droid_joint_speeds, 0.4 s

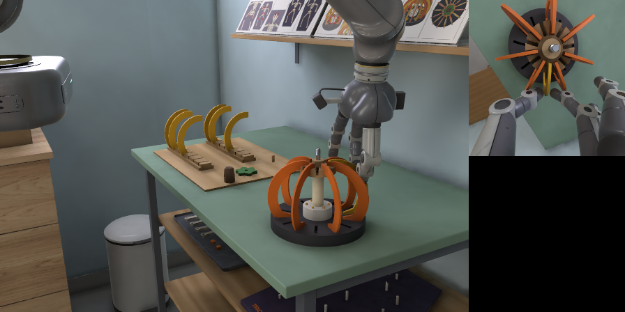R joints -12 55 -23 86 19 56 -118, 678 -2 114, -1 11 -99, 22 97 10, 10, tips 0 -18 176, 30 96 175, 0 16 178, -30 97 175. Torso joints 865. Base. Camera 232 -800 414, 23 93 -29, 97 -25 -3

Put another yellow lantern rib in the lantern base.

[0.00, -0.01, 0.00, 0.00, -0.01, 0.01, 0.00, 0.92, 0.000, 0.000, 0.000, 0.000, 0.006, -0.003, 0.000, 0.000, 0.000, 0.000, 0.003, -0.002, 0.000, 0.000, 0.000, 0.000]
